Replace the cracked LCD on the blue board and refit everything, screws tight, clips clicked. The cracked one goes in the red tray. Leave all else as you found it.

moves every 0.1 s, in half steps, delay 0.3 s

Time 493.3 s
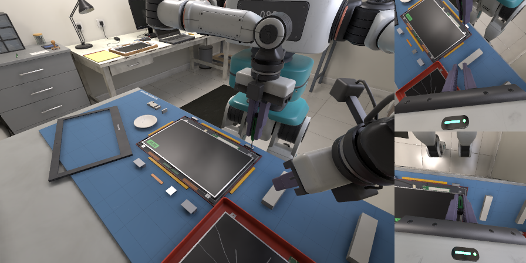C537 R536591360500600500554500416013e476517404 L539585315486587548596500527016e613534320

R500504500500604500500
R500498500502566500500
R500490500502518500500
R500490500500460500500
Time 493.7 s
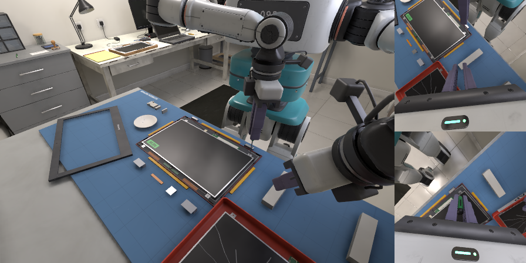C537 R536591359500600500476500403013e476515404 L539585315486587548596500527016e613534320

R500496500498412500500
R500500500500392500500
R500500502500390500500
R500500500500390500500
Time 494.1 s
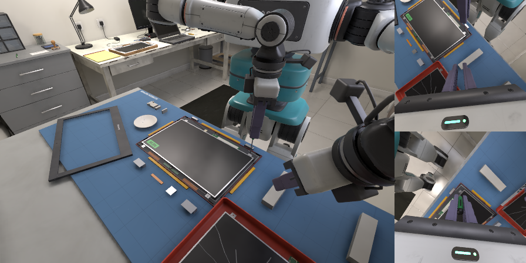C537 R536589360500600500499500400013e476515404 L539585315486587548596500527016e613534320

R498500500500390500500
R498500500500390500500
R500500500500390500500
R500500500500388500500
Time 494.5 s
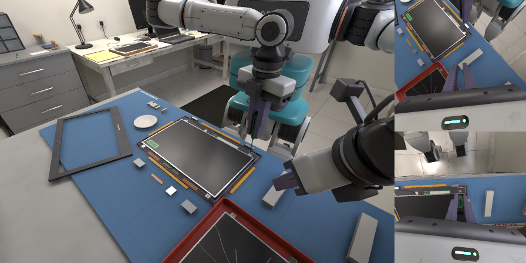C537 R536589360500600500573500432013e476517404 L539585315486587548596500527016e613534320

R500500500500388500500
R498500500500390500500
R498500500502390500500
R500500500502388500500
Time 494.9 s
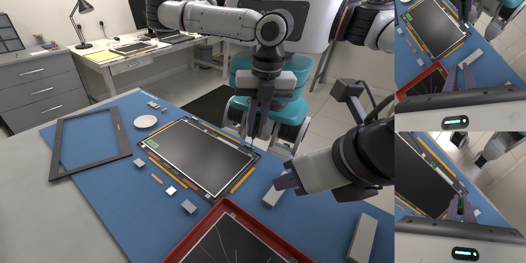C537 R536589360500600500600500509013e476519404 L539585315486587548596500527016e613534320

R500500500500388498500
R500500500500390498500
R500500498500390500500
R500500498500388500500
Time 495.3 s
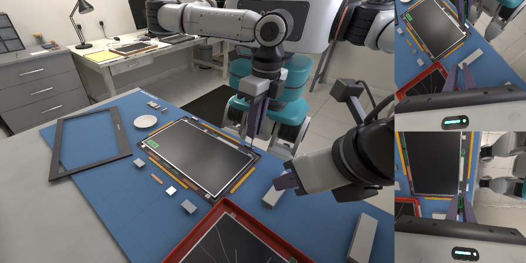C537 R536589360500600500560500580013e475521404 L539585315486587548596500527016e613534320

R500500500500388500500
R500500500500390500500
R500500498500390500500
R502500498500390500500
